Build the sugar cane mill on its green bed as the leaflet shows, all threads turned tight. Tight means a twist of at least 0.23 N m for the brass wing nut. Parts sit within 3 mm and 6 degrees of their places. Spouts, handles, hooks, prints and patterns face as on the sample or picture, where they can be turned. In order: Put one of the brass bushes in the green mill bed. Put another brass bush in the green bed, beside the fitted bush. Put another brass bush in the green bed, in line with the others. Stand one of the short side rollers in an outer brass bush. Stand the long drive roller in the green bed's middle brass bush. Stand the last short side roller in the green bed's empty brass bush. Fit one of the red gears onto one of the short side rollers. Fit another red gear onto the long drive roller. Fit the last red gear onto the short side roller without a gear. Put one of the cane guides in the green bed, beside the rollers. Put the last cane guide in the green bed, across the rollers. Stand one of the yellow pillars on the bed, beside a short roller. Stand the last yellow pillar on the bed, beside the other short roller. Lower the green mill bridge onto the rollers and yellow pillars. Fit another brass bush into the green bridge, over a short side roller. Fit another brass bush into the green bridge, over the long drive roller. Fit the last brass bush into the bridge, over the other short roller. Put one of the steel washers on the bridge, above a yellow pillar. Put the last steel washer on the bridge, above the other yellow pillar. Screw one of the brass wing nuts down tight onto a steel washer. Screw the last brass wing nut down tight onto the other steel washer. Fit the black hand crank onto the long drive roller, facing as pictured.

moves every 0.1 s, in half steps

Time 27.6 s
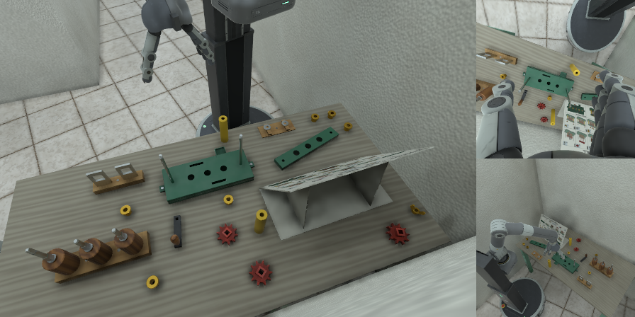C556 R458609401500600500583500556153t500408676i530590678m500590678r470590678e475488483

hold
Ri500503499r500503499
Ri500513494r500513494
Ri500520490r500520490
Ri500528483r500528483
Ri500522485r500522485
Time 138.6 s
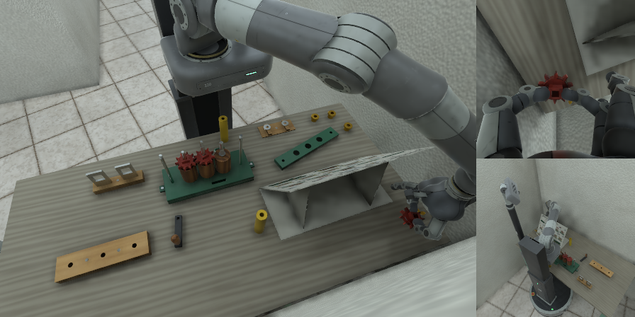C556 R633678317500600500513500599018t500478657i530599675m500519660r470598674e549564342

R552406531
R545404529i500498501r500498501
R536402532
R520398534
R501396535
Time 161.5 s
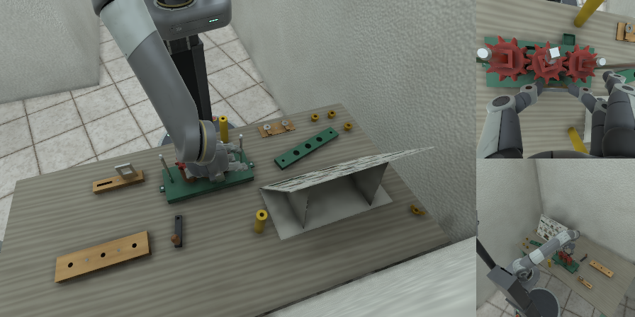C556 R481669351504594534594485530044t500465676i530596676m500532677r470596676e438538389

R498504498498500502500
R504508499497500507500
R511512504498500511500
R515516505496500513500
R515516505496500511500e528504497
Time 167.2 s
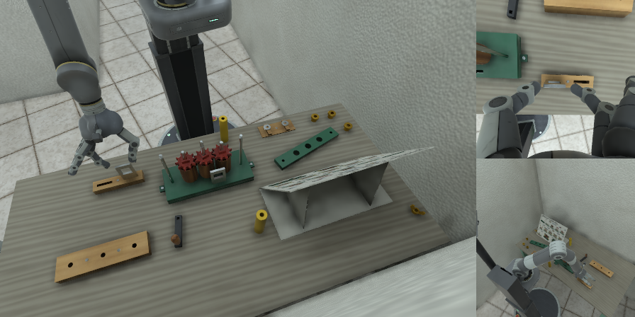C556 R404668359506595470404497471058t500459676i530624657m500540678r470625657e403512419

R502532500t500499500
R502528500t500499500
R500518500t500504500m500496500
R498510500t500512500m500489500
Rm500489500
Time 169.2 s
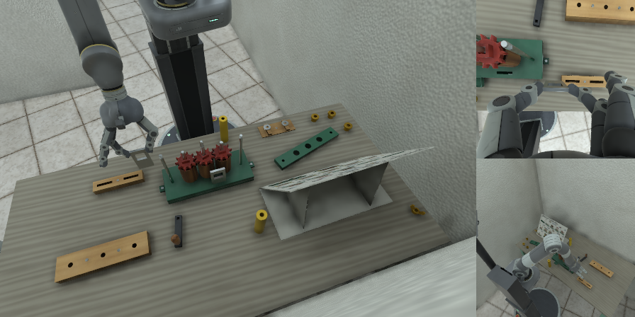C556 R421660364506595470404497471044t500465676i530598675m500532678r470600674e415502423

R600478529498500500500r500497501
R600478529r500496501
R597476528500498500500
R597478526
R583482518
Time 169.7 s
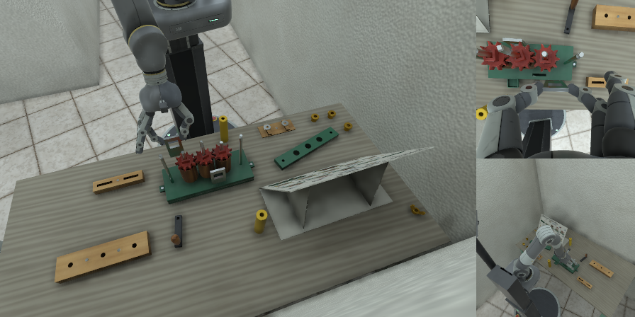C556 R448653371505595469404496471044t500465676i530598675m500532678r470594676e430495426

R563486510
R542492496
R528504486
R512528489
R501548496
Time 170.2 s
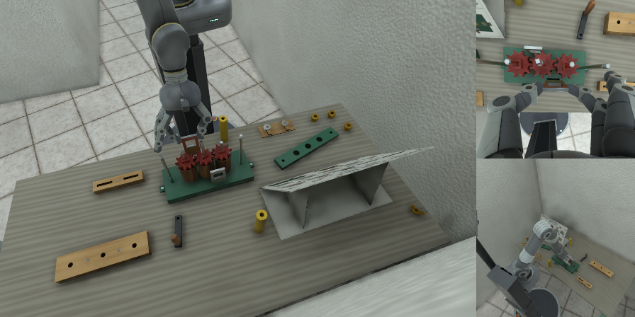C556 R462654372505595469405496471044t500465676i530598676m500532678r470594676e438496423

R500550498
R500542500
R502528502
R500516500
R498506500
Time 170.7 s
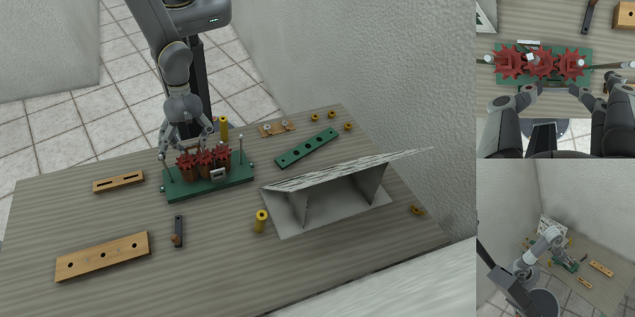C556 R462664371506595469405496470044t500465676i530598676m500532678r470594676e430506413

hold
hold
hold
hold
R504504501497500507500
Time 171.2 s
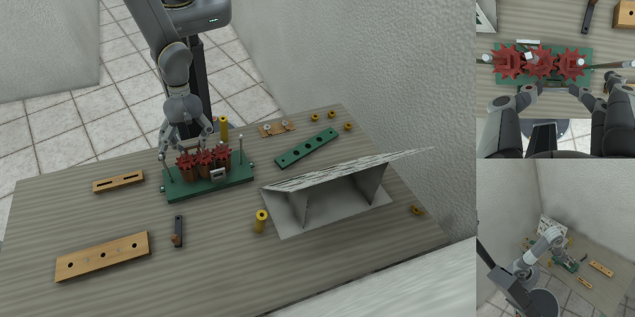C556 R462664371505595469405496471044t500465676i530598676m500532678r470594676e430506413

R507510503494502513500
R509514502495502515500e532516477
R509514502496500513500
R504512501498500509500
R500510500
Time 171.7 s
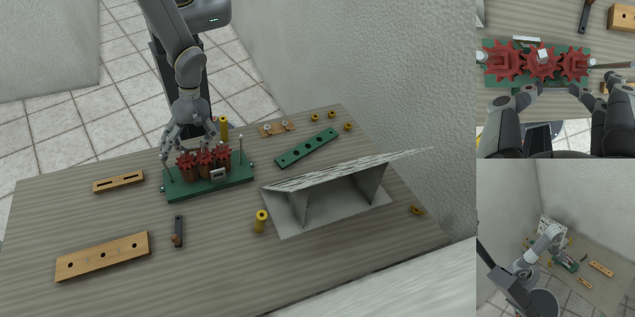C556 R464668372495594465405484472044t500465676i530598676m500532678r470594676e437509408

R500508502
R502506502
R506502501
R509500502
R511500504
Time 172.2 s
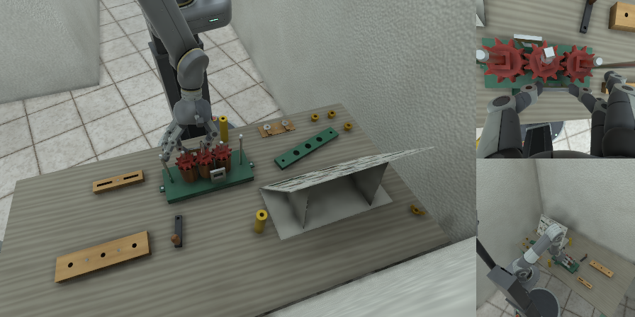C556 R465669372495594465405484472044t500465676i530598676m500532678r470594676e437511407

R511502504
R504504501502500498500
R496508499503500493500
R487514496502500489500
R483516495504500487500
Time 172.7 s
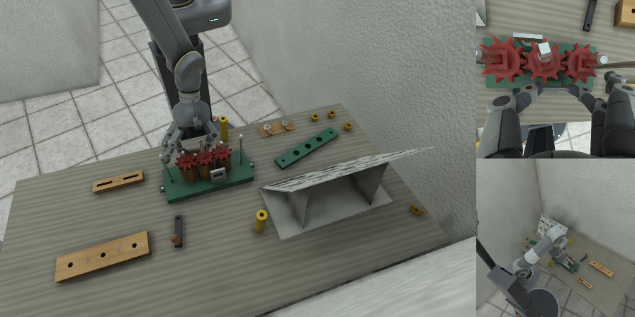C556 R464672372499594467405489472044t500465676i530598676m500533678r470594676e434513405

R485516495504500487500
R487512496502500489500
R492508500
hold
hold
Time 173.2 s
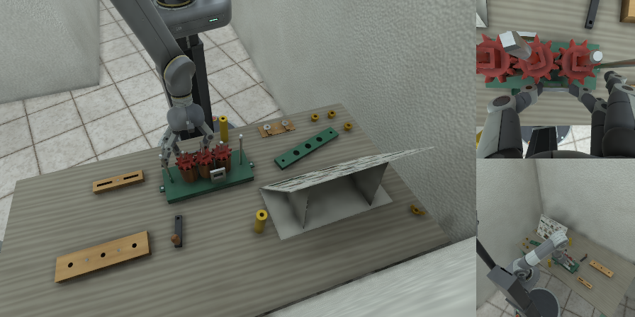C556 R462673371505595468404496471044t500465676i530598676m500533678r470594676e425516405

hold
Rt500508498m500487497
R500500500t500501500m500499500
R500488500t500498500m500501500
R500472500t500497500m500502500
R500450500t500496500m500503500
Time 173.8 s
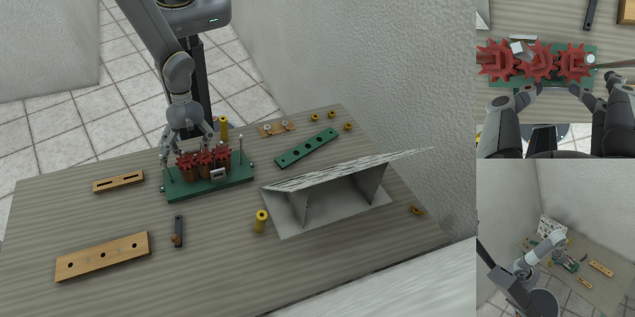C556 R462669371505595468404496471049t500463676i530598676m500535678r470594676e426513407

R500434500t500495500i500508496m500504500r500509496
R500422500i500515491r500519490
R498418502502500500500t500498500i500519487
R503432504i500516489r500516489
R505450507502500502500t500501500i500514489m500499500r500515488
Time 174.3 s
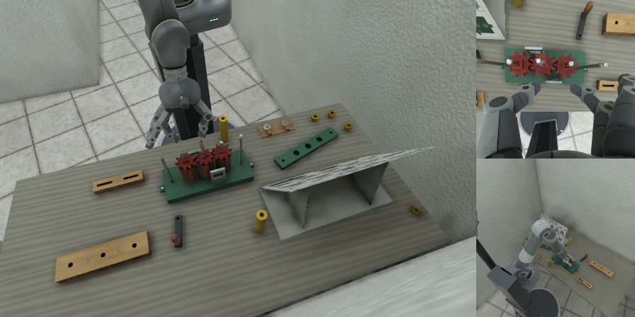C556 R462650372505595468404496471056t500459676i530618662m500538678r470615664e441494426

R508472509t500505500m500495500r500512491e565474542
R513488512502502502500e545488522
R509502517504502501500t500505500m500495500
R511504516504502501500t500505499i500499500m500493499r500498501e551498508
R511504516504502501500t500501500i500500499m500499500r500499500e564500514
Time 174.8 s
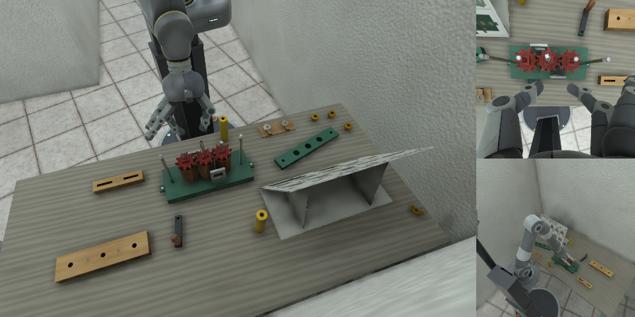C556 R465647376504596471404496473043t500465676i530623658m500531678r470623658e455490433

R514502518t500501500i500501499e562500516
R512502518502502502500r500502499e556502515
R514504520505502503500m500501500e558504515
R519508525509504502500e562506516
R522510528509504502500e560510517
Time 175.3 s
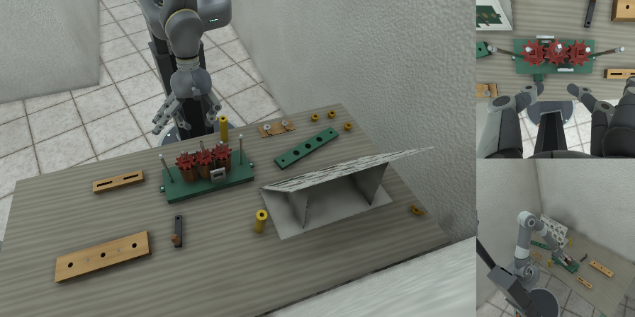C556 R470648382502597476403496475044t500465676i530625657m500533678r470625657e471490437

R520510529509504502500e554510518
R520508529509506502500e548508515
R522510530509506504500e544508516
R536518548515508505500e556516517
R550528568521510504500e572524523
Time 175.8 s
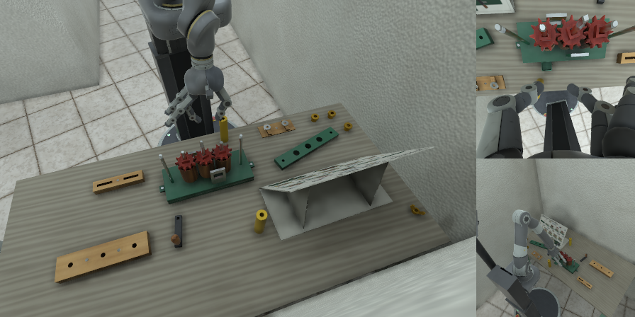C556 R478652393498599487402496481044t500465676i530625657m500533678r470625657e485493442

R553534571521510504500e571530521
R547536564519510502500e560530513
R531534543513506502500e538526497
R514528522506502501500
R505516507
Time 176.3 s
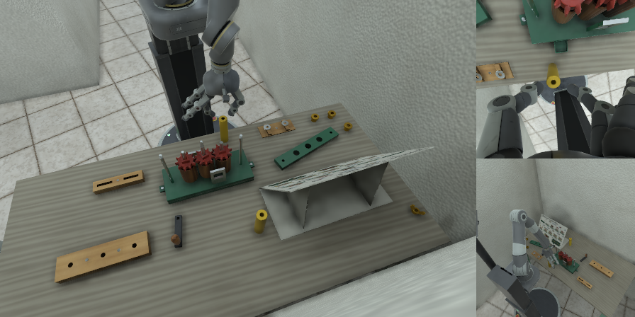C556 R486661405495600499401495486044t500465676i530625657m500533678r470625657e499500444

R502506502
hold
hold
hold
hold
hold
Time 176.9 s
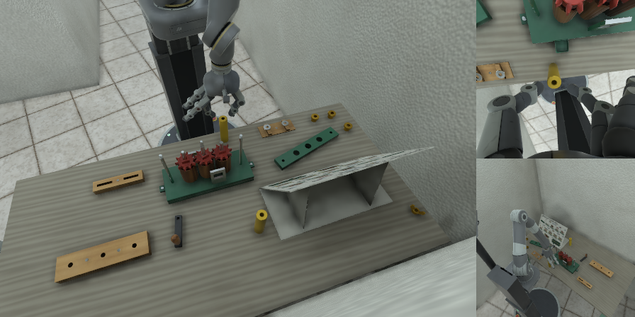C556 R487661406495600499401495486044t500465676i530625657m500533678r470625657e499501443

R500508498
R502518498502502500500
R502530498t500504499i500498502m500495499r500499501
R500534500t500503500i500499500m500497500r500499500
R498530500t500504499i500498502m500494499r500499501
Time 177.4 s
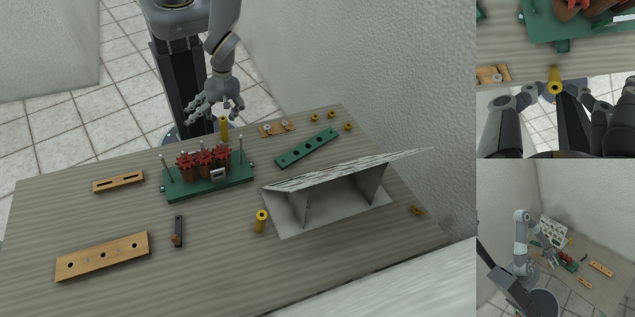C556 R487667405495600500401495487040t500467676i530624658m500530678r470624658e500505437

R500520500t500502500i500501499m500498500r500501499
R500512500t500510500m500490500
Rt500511501m500490501
R500500500t500501500m500498500
Rt500503498i500499500m500493497r500499500
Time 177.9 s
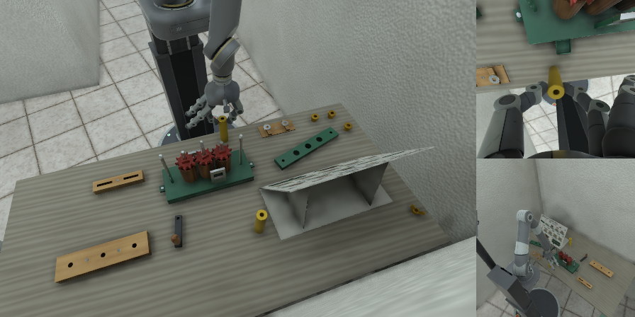C556 R487670405496600500401496487028t500474677i530622659m500524679r470623659e499507433

Rt500507497i500496503m500486494r500496503
Rt500510496i500493506m500484494r500493506
R500498500t500511496i500494505m500484494r500493505
R500486500i500495503r500495504
R497472496t500511497i500495503r500496503
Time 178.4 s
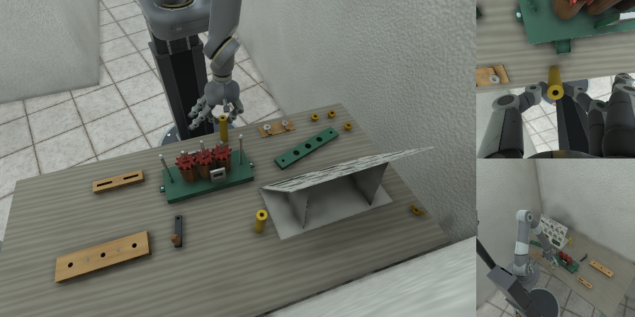C556 R487669405496600500401496487025t500474675i530611668m500522677r470612668e499506434

R489458486500504500500r500494504
R476450470500510500500i500501499r500497502
R462440454500516500500
R454434444500518502500r500499501
R452432440500522502500
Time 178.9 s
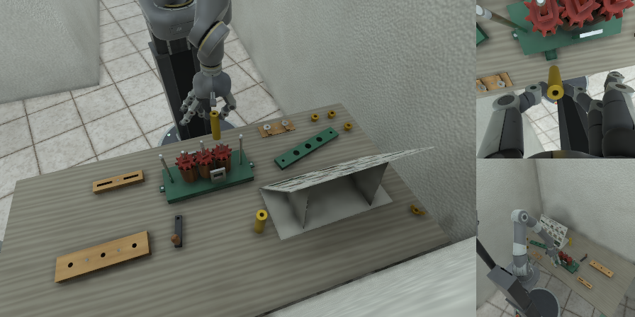C556 R479654396496600500400496498025t500474675i530603674m500522677r470608670e496499443

R451434438500526502500
R449436437500528502500r500501499
R449436437500528502500
R449436437500528502500r500501499
R449436437498528500500r500497502
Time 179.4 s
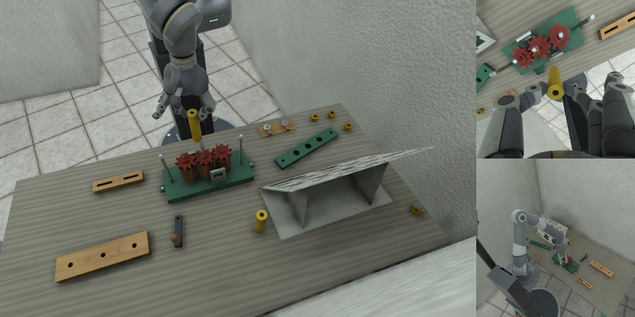C556 R465636378495600502403495524025t500474675i530603674m500522677r470607670e493497443

R449438437498528500500
R446438435500526502500
R446440433500524502500
R448444433500522502500r500500499
R452456440500518500500
